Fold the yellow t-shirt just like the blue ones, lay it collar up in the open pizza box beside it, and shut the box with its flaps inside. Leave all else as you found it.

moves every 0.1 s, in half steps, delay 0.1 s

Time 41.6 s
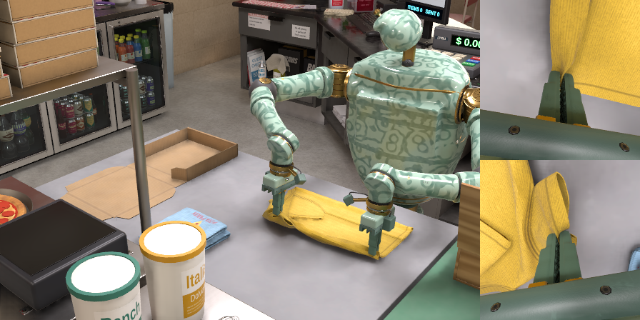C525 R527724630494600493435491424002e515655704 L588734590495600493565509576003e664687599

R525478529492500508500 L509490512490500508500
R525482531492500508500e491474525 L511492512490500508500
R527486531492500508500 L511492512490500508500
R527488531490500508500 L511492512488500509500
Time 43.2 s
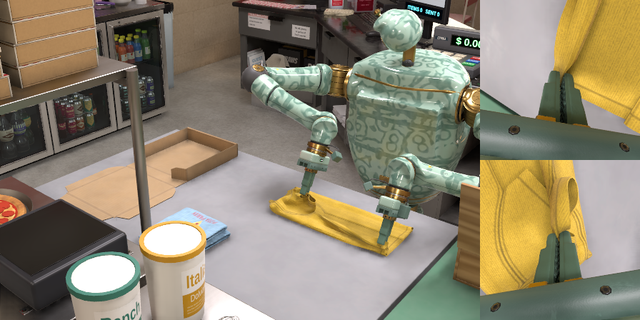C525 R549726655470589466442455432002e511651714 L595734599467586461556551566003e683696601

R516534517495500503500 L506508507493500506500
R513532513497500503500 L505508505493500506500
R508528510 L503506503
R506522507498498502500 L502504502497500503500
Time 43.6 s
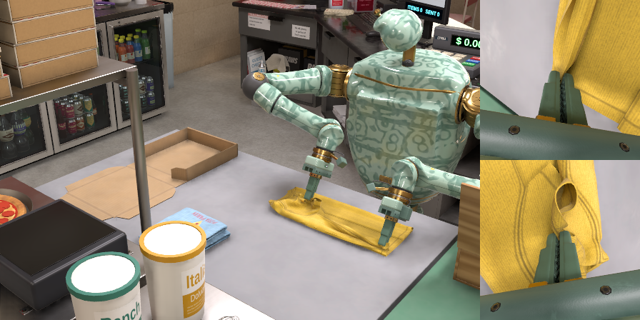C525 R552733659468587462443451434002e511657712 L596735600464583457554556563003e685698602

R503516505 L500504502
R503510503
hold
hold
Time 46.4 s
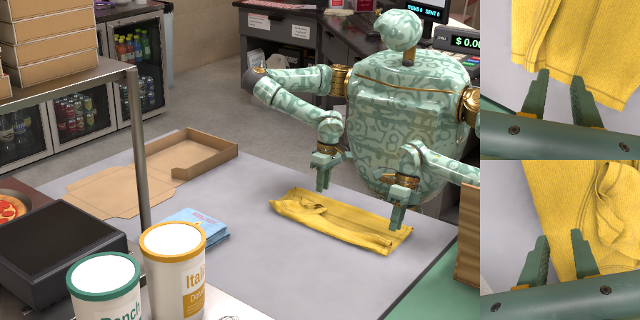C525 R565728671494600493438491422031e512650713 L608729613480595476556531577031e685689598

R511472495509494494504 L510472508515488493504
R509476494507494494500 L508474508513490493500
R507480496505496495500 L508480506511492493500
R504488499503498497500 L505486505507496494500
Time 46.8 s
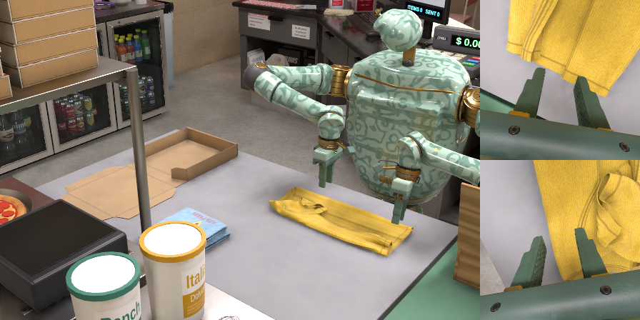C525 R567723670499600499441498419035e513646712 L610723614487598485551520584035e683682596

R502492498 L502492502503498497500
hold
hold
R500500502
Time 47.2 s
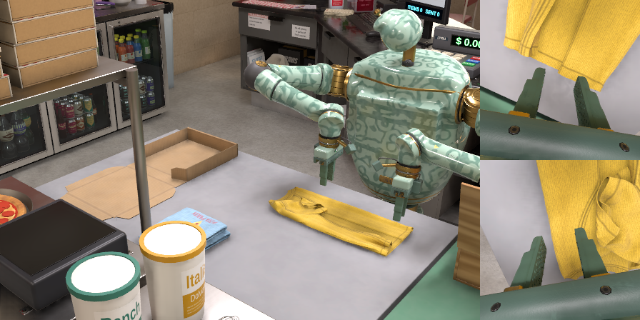C525 R567722669500600500442499419035e513646712 L610722615489598487550517585035e683681595

hold
R498500498 L500498500500500500497
R492500494 L497498495502502498497
R483500489500502500493 L492500490503506495496
R476500483500504500500 L486502485507508494500
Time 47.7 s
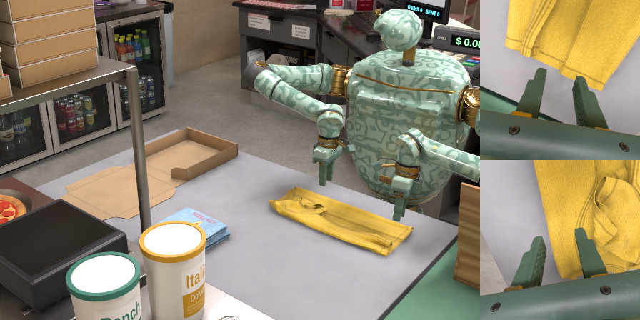C525 R566722668500600500441500419030e512646713 L609722613490599488552515584028e682681595

R470502478500506500492 L486502483507510494494
R470502478500506500500 L485502481506510492500
R470504478500504500495 L485504481506510492495
R470506478500504500500 L483506479507508494500
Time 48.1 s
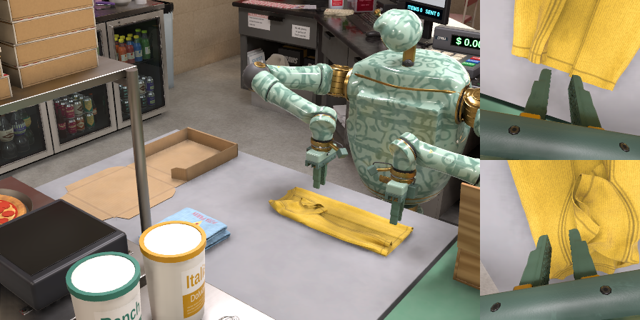C525 R559723663500600500438500421017e512648714 L606723609495600494559508581017e678681595

R470506478500504500495 L483508479507508494495
R470508478500504500500 L483508479505508495500
R470510478500504500497 L483508481503508495497
R472512477498504500500 L483512481503506497500e481514506
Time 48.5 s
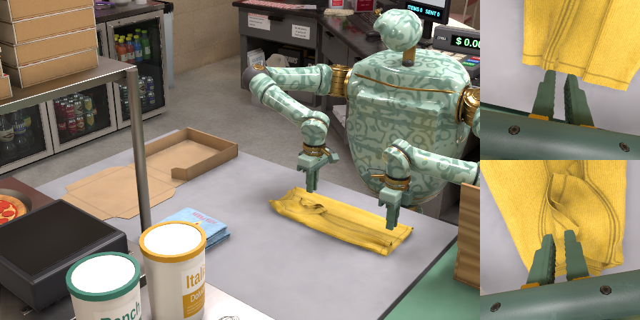C525 R553725658500600501436501423009e511650714 L602724604499600498563502577008e674682596

R474512477 L483514479503504497500e481518508
R474514477 L485516479
R477520479500500502491 L483520481500500500492
R480524482 L483524481
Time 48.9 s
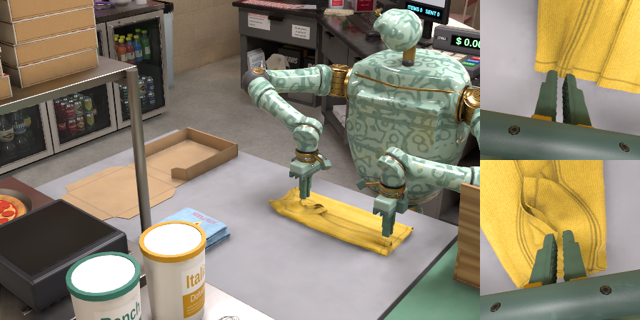C525 R548728653500600500435500424000e511653713 L599728600500600500565499576000e670686598

R484528485 L486528483
R487530487 L489532486
R492530494 L495530495
R504528507 L505524505
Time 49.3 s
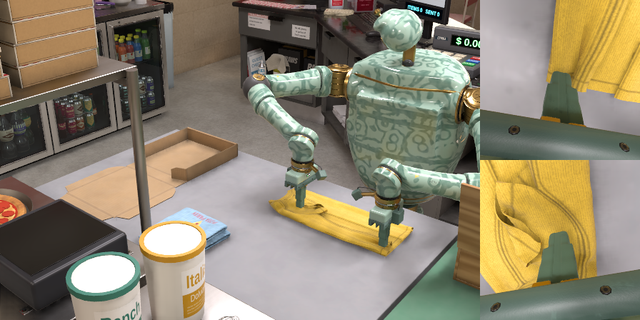C525 R545735650500600500435500424000e512657711 L596735597500600501565499576000e668690599

R517522519 L514516515
R524510525 L519508522
R527502529 L519502522
R525498531 L519498520
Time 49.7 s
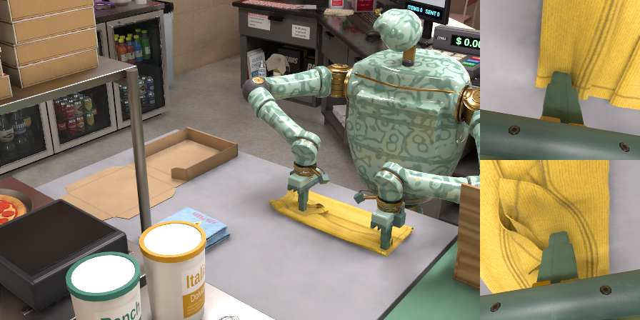C525 R549738655499600500435499424000e511659712 L599737601500600500565500576000e671691600

R525498529 L517498521
R525500529 L517500521
R527500531 L516500517
R527500531 L514498515
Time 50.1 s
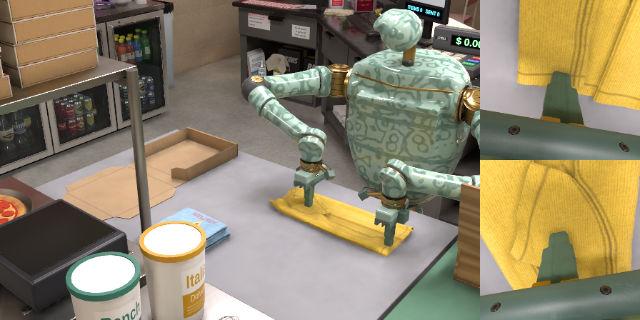C525 R554738661499600500435499424000e511658714 L603737605500600500565500576000e675691599

R527498529 L511498514
R525500529 L511498514
R525500529 L514498515
R525500529 L515498519
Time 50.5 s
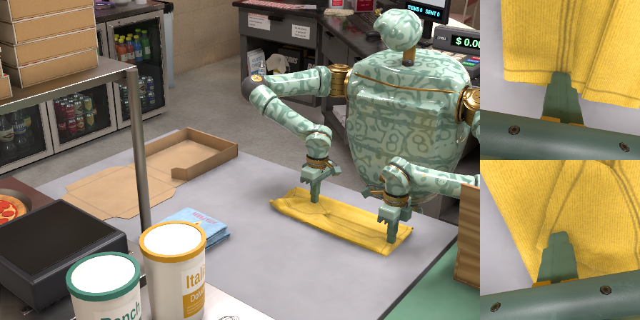C525 R560738668499600500435499424000e510658715 L605737608500600500565500576000e677691599

R523492521500498498500 L517492519500498500500
R519482510500496498500 L517482519500492500500
R516472500500494500500 L517472519500486500500e508484492
R516466497502490500500e507470486 L514466515500484500500e504480491
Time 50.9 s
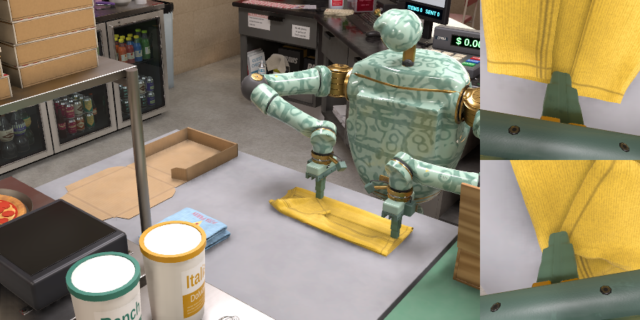C525 R564734670500600499437499422000e511656714 L609734612500600500560500580000e679689598

R515464495502490500500 L511466512500482500500
R513464493500490500500 L508466510500482500500
R512466491500490500500 L508468510500482500500
R510468492500492500500 L507470511500484500500
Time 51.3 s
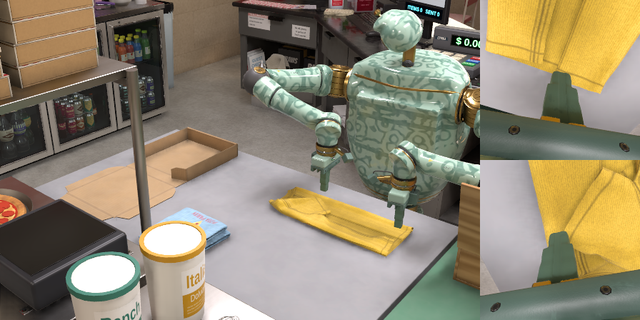C525 R566727669500600500443500418000e512650712 L611727614499600500549501587000e680683596

R509474494500494500500 L506476507502488498500
R505484497500496500500 L503484505502492498500
R502490498 L500490502500496500500
R502496500 L500496502
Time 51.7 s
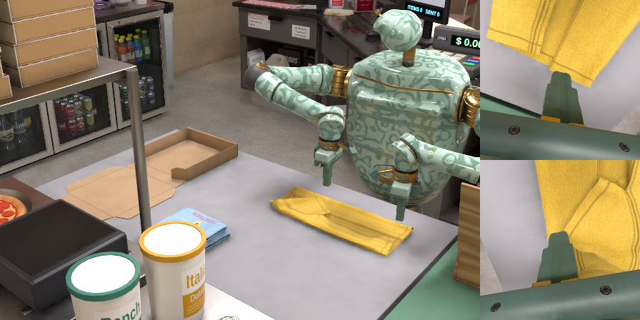C525 R567723668500600500446500416000e513647711 L612723615500600500543500590000e680679595

hold
hold
hold
R499498494500494500500 L502500502500496500500
R498498482500488500510 L505498505500490500510
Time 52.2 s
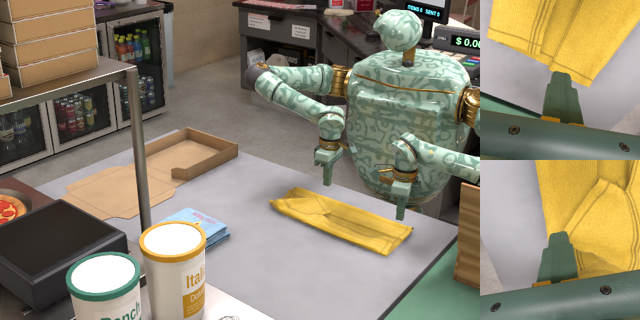C525 R568723667500600500447500415000e513647710 L612723615500600500543500590000e680679595

R498496466500480500508 L506498509500482500508
R500496453500472500512 L509500512500478500512
R500496445500468500500 L509500514500474500500
R501496442500466500510 L509500514500472500516
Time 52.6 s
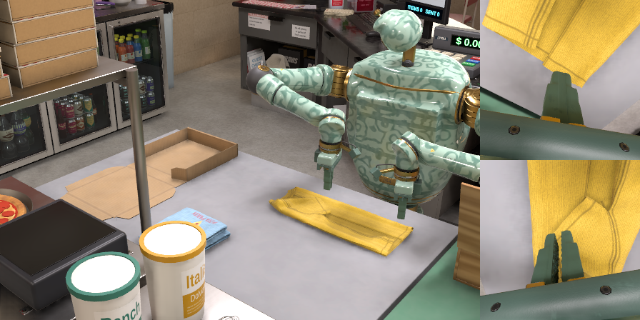C525 R567722658500600500464500407012e516649705 L613723618500600500528500596012e681677594

R503496440500464502500 L511500514500470500500
R503496440498464502505 L511500514500470500505
R505498441498466500500 L509500514500470500500e504498501
R510498443500466500505 L509502514500470500505
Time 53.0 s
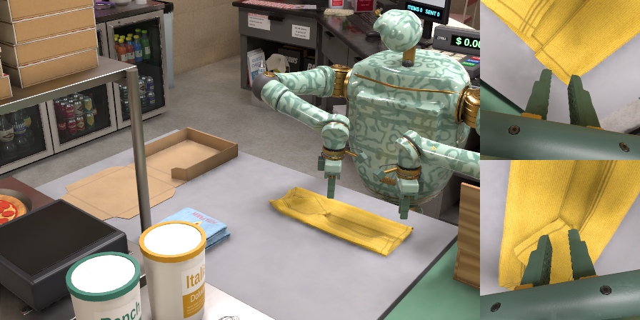C525 R568722645500600500490500401021e520652697 L615723620500600500506500600021e682676594

R512498442500466500500 L509502512500470500500
R516498441498466500504 L508502510500470500504
R518500445498464500500 L507502511500470500500
R523500448498464500504 L505502511500468500504
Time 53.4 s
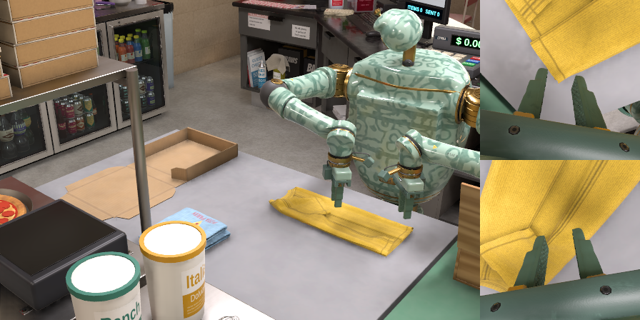C525 R571722632500600501516501401030e527655688 L617724623500600500483500599030e683675594

R527500449498466500500 L504502509500468500500
R531502446498466500504 L504504507500468500504
R535508445500466502500 L504508507500468500500
R537512445500466502503 L504510507500468500503
